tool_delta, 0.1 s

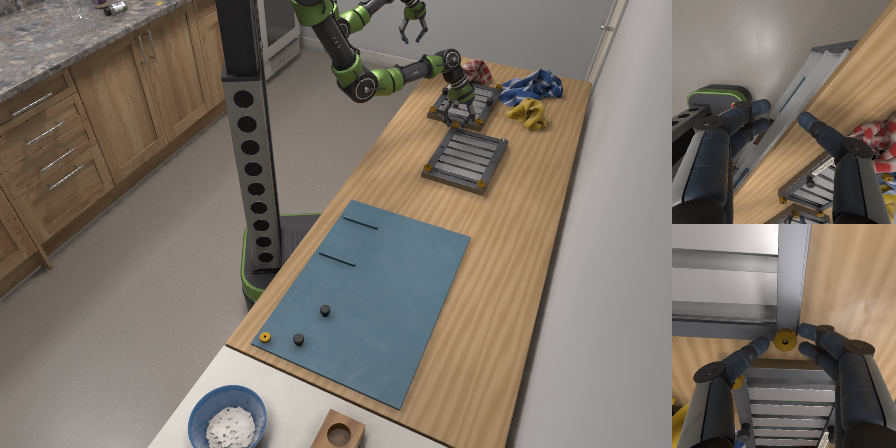R 432 995 1563, 0 100 0, -94 0 33, 31, tips 0 -25 145, 12 23 147, -12 24 147. L 319 906 2067, 0 100 -1, 100 0 3, 30, tips 0 24 145, 12 -23 146, -12 -23 147. Base. Camera 1904, 0 69 72, 100 0 0

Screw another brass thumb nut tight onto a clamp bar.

R500500501500499499501t500500500i500500500m500500500 L500500500500500500501t500499500i500500500m500500500 B500500500
